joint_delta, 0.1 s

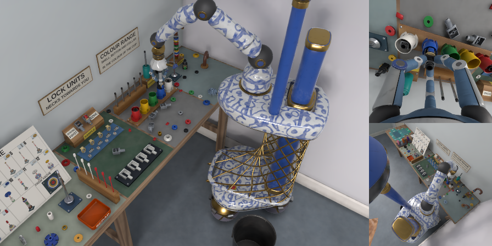R joints -12 45 -13 95 14 41 -68, 560 26 128, 1 0 -100, 49 87 1, 19, tips 0 -17 147, 14 9 147, -16 8 147. Torso joints 585. Base. Camera -87 1408 1376, 24 -65 -72, -94 -34 0

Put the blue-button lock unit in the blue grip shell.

R501502501500500498500485t500510496i488492494m513493493 B500500500
